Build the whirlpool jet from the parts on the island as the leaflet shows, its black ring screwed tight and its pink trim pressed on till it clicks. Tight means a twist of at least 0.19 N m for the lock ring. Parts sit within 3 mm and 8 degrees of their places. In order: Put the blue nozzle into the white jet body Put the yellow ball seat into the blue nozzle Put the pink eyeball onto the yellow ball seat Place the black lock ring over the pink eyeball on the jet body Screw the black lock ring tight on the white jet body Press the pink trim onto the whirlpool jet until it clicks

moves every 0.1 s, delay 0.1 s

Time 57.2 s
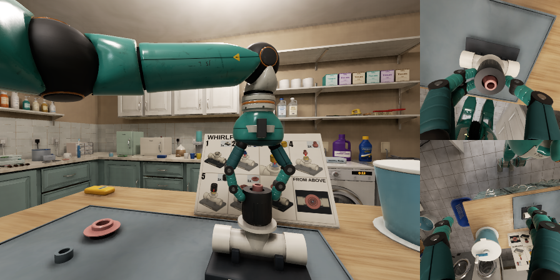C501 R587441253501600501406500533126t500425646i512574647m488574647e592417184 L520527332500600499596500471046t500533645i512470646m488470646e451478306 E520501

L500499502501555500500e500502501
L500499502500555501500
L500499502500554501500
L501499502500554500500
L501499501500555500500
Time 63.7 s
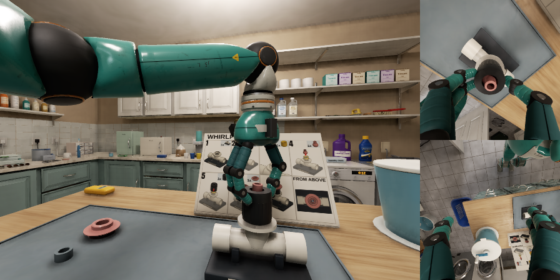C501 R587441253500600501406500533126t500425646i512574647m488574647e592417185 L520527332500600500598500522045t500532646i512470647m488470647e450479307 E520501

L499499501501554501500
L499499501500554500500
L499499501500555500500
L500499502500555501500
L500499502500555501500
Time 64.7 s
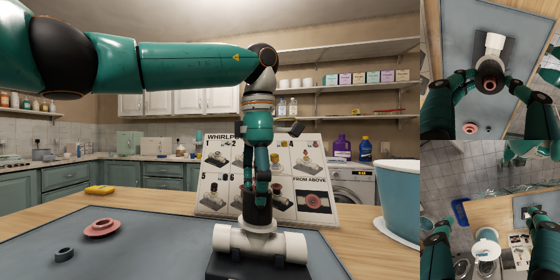C501 R587441253501600501406500533126t500425646i512574647m488574647e592417185 L520527332500600499470499404045t500532646i512470647m488470647e451477307 E520501

L501499501500554500500
L501499501500551500500
L502499501500532500500
hold
hold
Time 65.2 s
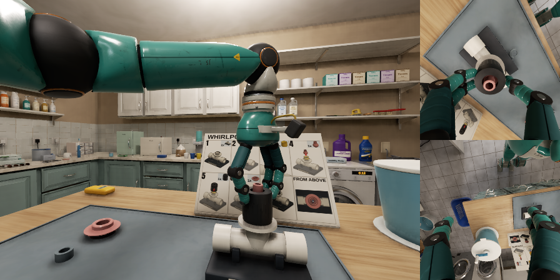C501 R587441253501600501406500533126t500425646i512574647m488574647e592417185 L520527332499600499416499446045t500532646i512470647m488470647e451477307 E520501

hold
L500500500500500500500
hold
hold
hold
L500500500
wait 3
L501499501500499500500t500490498i500507499m500507499
L502499501501496500500t500497500i500502500m500502500
L501499501501487499500t500501500i500499500m500499500
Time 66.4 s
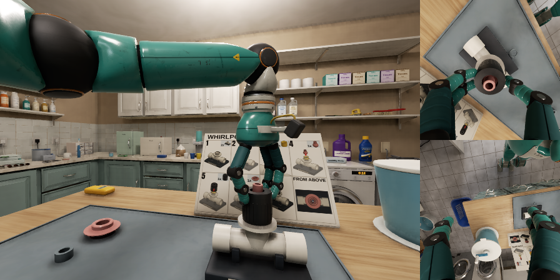C501 R587441253500600501406500533126t500425646i512574647m488574647e592417185 L520527332499600499417499444046t500533646i512470647m488470647e451477307 E520501

L501499501500476499500t500502500i500497500m500497500
L501499501500463500500t500502500i500496500m500496500
L501500500500452500500t500503500i500495500m500494500
L500500500500446499500t500507499i500492500m500492500
L499500500500445499500t500507499
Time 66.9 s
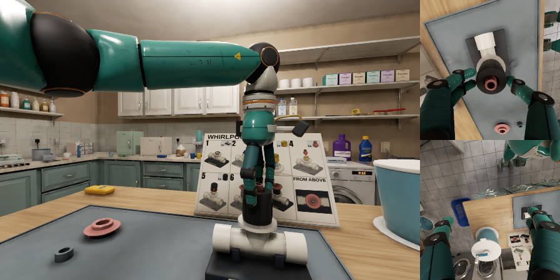C501 R587441253500600501406500533126t500425646i512574647m488574647e592417185 L520527333500600500468500405055t500537646i512465647m488465647e451476307 E520501

L499500500500446499500t500504500
L499500500500446500500t500499500
L500500500500445500500t500498500
L500500499500445499500
L500500499500445499500
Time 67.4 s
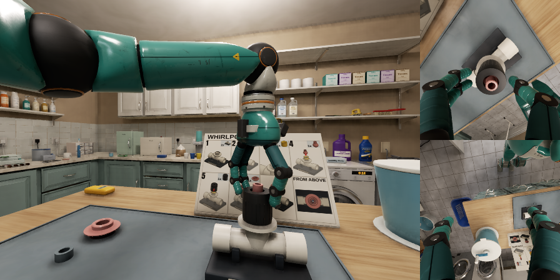C501 R587441253500600501406500533126t500425646i512574647m488574647e592417185 L520527332500600500566500425064t500541645i512460647m488460647e450477307 E520501

L499500500500446500500
L500500500500446500500
L500500499500446499500
L500500499500446499500
L500500500500445500500
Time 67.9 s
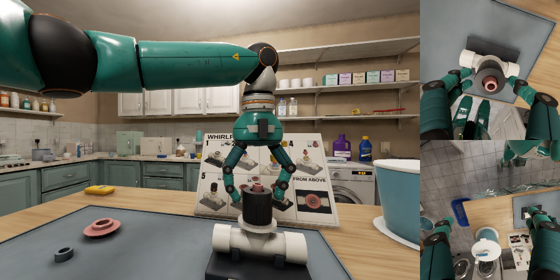C501 R587441253500600501406500533126t500425646i512574647m488574647e592417185 L520527332500600500598500519064t500541645i512460647m488460647e450477307 E520501

L501500500500445500500
L501499499500446499500
L500499499500446499500
L500500500500445500500
L500501500500446500500e502504500
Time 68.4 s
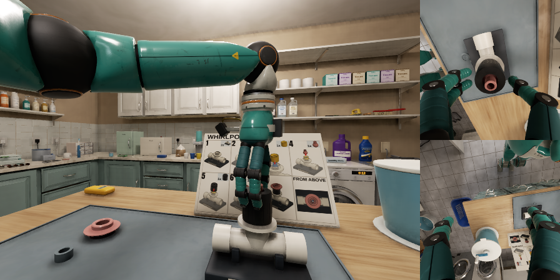C501 R587441253500600501406500533126t500425646i512574647m488574647e592417185 L520527332500600500533500594064t500541645i512460647m488460647e450477307 E520501

L501500500500446499500
L500500500500445499500
L500499500500445500500
L500500501500446500500
L501500501500446499500
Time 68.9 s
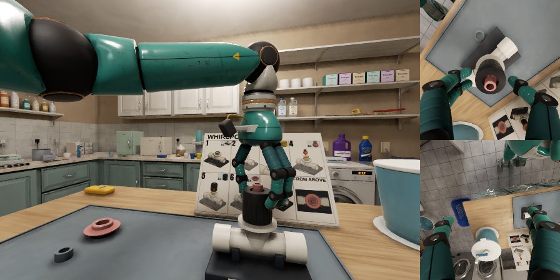C501 R587441253501600501406500533126t500425646i512574647m488574647e592417185 L520527332500600500435500576064t500541645i512460647m488460647e451478307 E520501

L501500500500446499500
L500500500500450499500
L500500500500469500500
L500500500500489500500
hold
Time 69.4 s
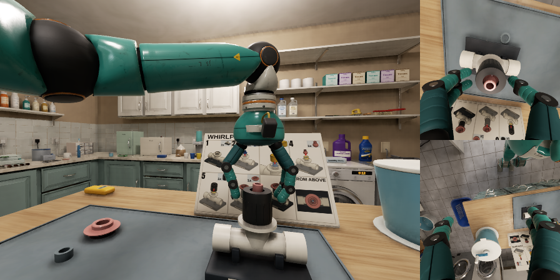C501 R587441253500600501406500533126t500425646i512574647m488574647e592417185 L520527332500600500400500507064t500541645i512460647m488460647e451478307 E520501

hold
L500500500500501500500t500496500i500504500m500504500
L500500500500504500500t500488500i500512500m500512500
L500500500500513500500t500488500i500512500m500512500
L500500500500523500500t500488500i500512500m500512500
